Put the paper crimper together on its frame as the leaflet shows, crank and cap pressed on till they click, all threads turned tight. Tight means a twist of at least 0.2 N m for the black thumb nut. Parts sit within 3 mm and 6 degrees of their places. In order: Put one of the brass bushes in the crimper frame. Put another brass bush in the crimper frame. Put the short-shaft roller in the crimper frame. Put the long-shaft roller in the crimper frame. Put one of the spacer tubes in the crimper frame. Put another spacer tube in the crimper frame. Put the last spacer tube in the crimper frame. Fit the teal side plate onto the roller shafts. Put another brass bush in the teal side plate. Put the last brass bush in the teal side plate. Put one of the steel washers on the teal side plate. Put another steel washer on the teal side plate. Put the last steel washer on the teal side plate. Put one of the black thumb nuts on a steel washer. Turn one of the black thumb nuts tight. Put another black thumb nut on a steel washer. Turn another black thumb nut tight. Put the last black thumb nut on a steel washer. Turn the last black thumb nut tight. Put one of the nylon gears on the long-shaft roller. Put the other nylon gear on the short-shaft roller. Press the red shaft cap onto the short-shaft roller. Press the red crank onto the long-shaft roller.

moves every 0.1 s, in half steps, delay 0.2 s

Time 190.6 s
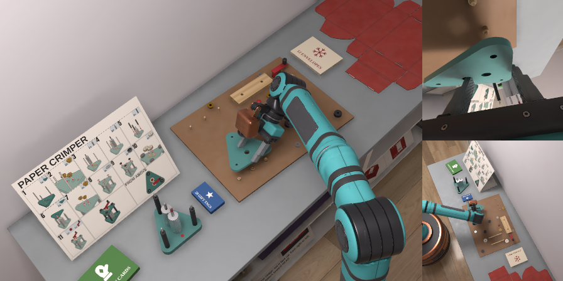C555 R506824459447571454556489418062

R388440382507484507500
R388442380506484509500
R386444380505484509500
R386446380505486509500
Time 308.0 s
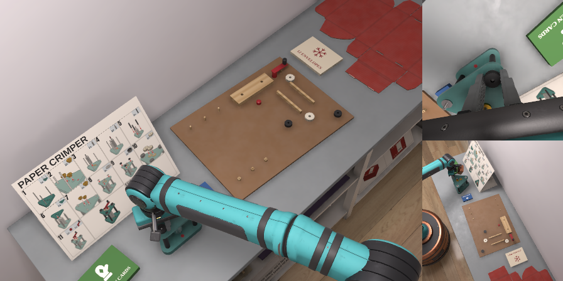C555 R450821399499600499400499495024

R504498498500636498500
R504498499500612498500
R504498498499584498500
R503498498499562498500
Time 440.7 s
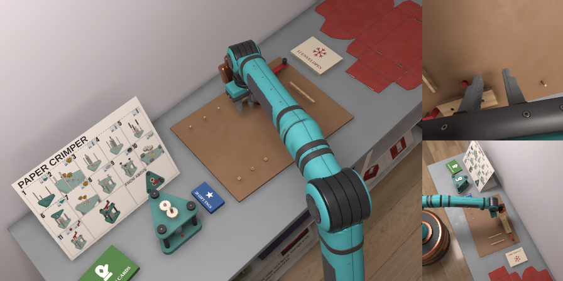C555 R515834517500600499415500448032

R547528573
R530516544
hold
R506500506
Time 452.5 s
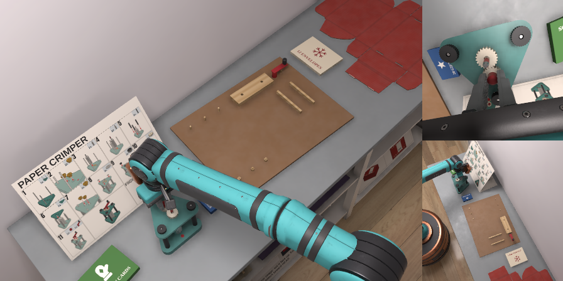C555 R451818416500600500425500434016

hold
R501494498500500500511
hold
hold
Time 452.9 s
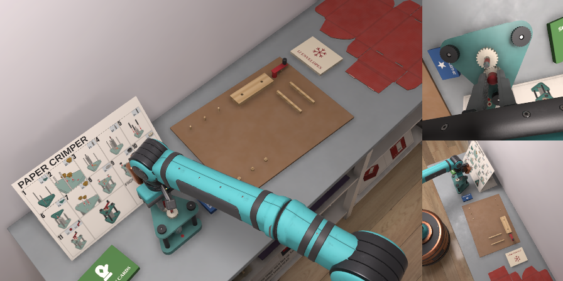C555 R451818416500600500425500434024

R503498500
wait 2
R503476500
R508454507
R525442535500496500500
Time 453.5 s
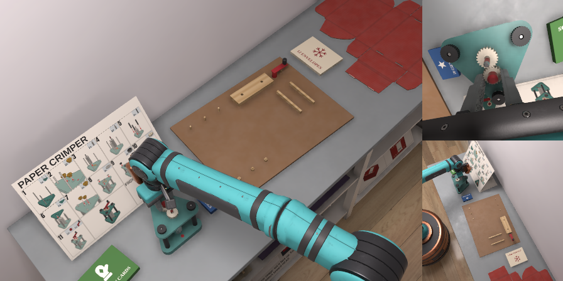C555 R451818416500600500425500434027

R546446572500492500509
R568466607500484500500
R581488632500476500500
R590506644500468500500
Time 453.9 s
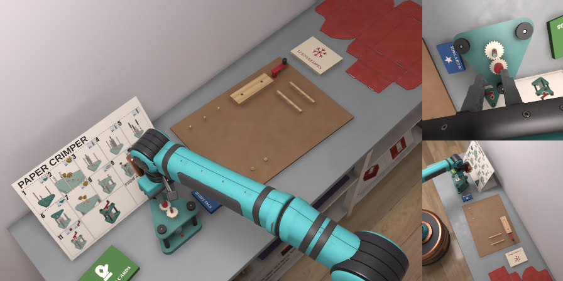C555 R455810423500600500426500433036

R592516649500462500500
R594522650500456500500
R595524650502452499500
R595526651502450499500
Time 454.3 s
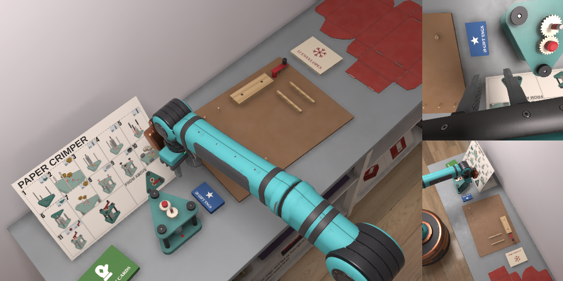C555 R468811445499600499439499421036

R595528651502446499500
R594528650502444499500
R593528649502442499500
R593528650502442499500
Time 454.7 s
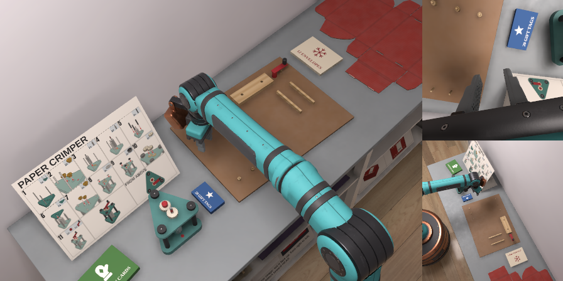C555 R483815469500600499463499407036

R594526651502442499500
R594526650502442500500
R593528649502442500500
R593528650502442500500
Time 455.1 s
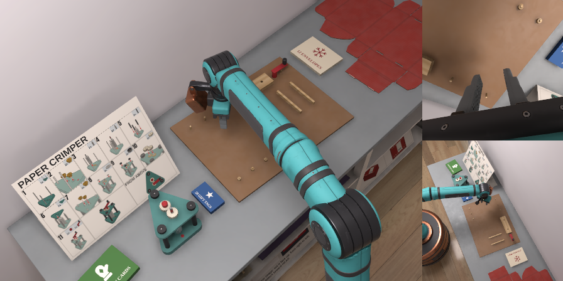C555 R497820493499600499494499400036

R591528650502444498500
R592528650502446498500
R592526649502448498500
R591526649502452499500
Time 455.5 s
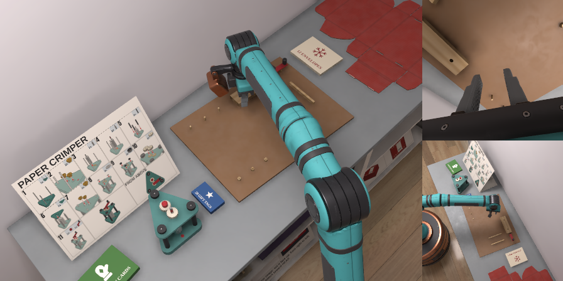C555 R514825520500600500529500404036

R591526648500456500500
R586526639501462498500
R578524629501468498500
R565518605503476499500
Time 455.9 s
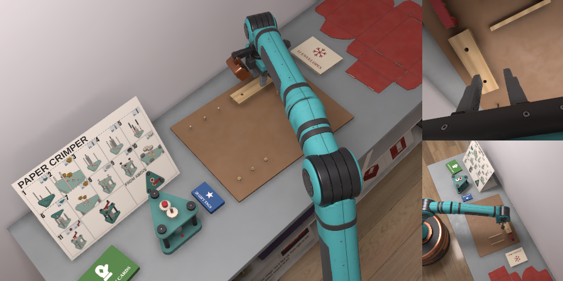C555 R526829541499600500550500413036

R550512580503484499500
R529508548
R515502524501496498500
hold
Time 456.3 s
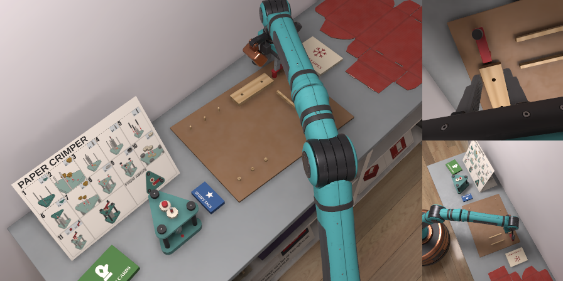C555 R537832558499600500561500421036

hold
R500498497500500500500
hold
R498508496
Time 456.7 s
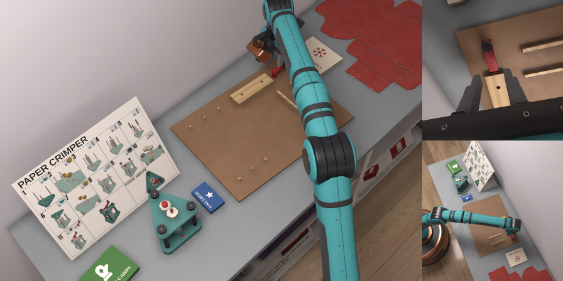C555 R538832560500600500562500421036

R497526498500502500500
R497546498
R497560498
R498560496
R498550496
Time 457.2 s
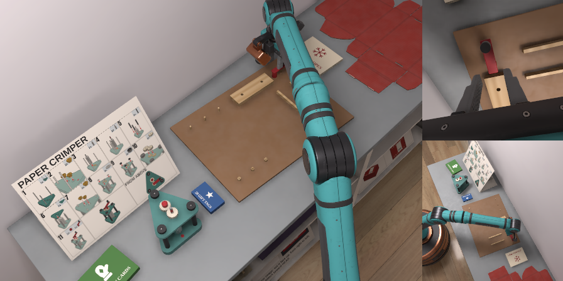C555 R538837560500600500561500421036

R500532497
R500516497
hold
R500500497
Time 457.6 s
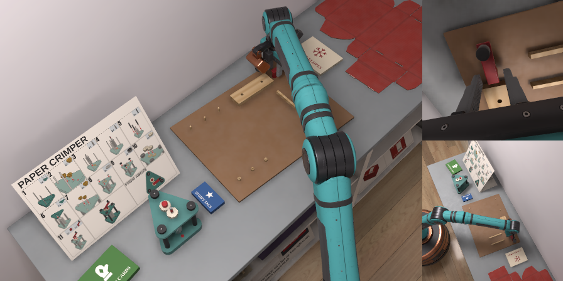C555 R538845560500600500561500421036

hold
R498498499500500500464
hold
hold
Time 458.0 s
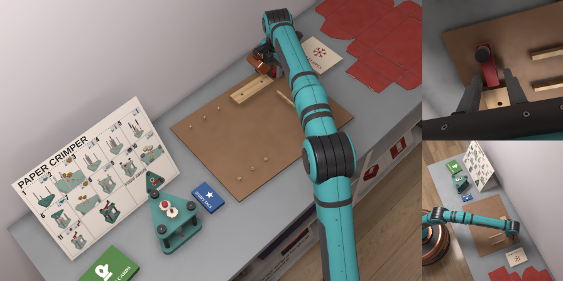C555 R538846560500600500561500421034

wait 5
R498496496
R495496496
hold
hold
R497474498
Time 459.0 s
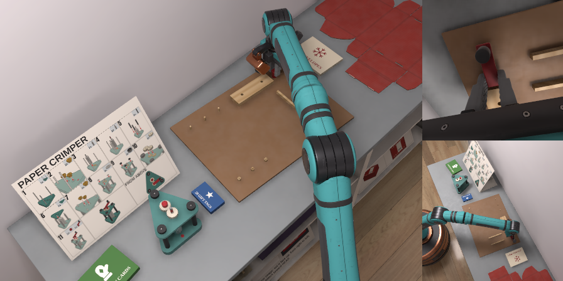C555 R537846560500600500561500421018

R496448495
R494410488
R488384476
R470376444
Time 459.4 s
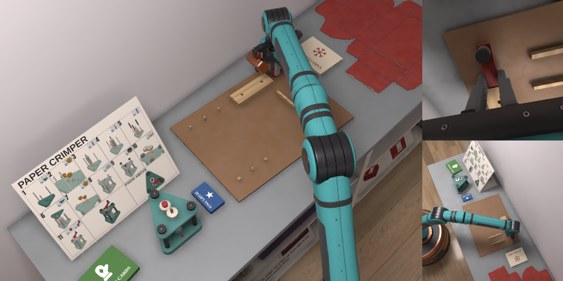C555 R537842560500600500561500421018

R453384413
R437404383
R427426362500498500500
R420448352
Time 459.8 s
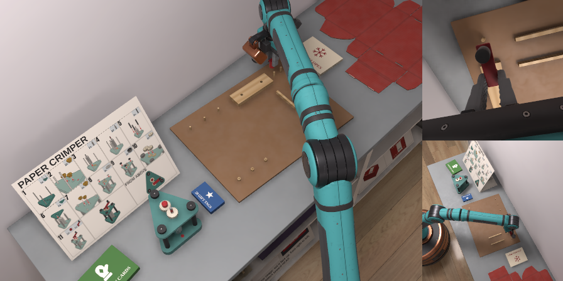C555 R531822549500600500561500421018

R417464347
R416472345500498500500
R415476342
R416478342499498502500
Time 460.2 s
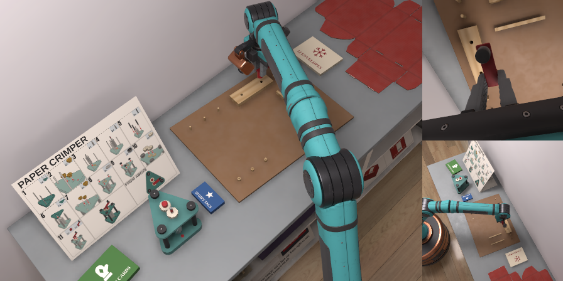C555 R520816528500600501562500421018

R416478342499498502500
R417478344
R417478344499498502500
R416478343499498502500
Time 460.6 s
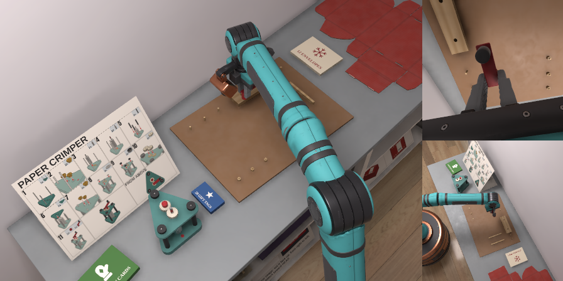C555 R506813503500600501563500422018

R417478342499496502500
R416478344
R415478345
R416478344499498502500
